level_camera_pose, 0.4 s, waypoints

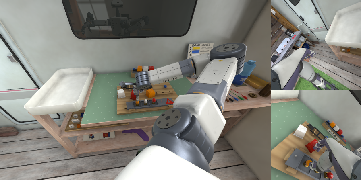R 10 471 520, 0 100 0, -13 0 99, 48, tips 15 16 124, 24 78 126, 6 78 125, -10 40 66, -22 39 59. L -493 294 210, 0 100 0, 86 0 -52, 96, tips 15 12 123, 21 -106 124, 4 -106 125, -13 -107 122, -28 -104 102. Base. Head -59 39. Camera 552, 0 63 78, 100 0 0
R502618380500600500487500599048t500500500i500500500m500500500r500500500l500500500 L377574303500600500586500448096t500500500i500500500m500500500r500500500l500500500 B500500500 E500500

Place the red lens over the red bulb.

R499614392500600500518500598063t500492499i500508500m500507500l501500500 L377574302
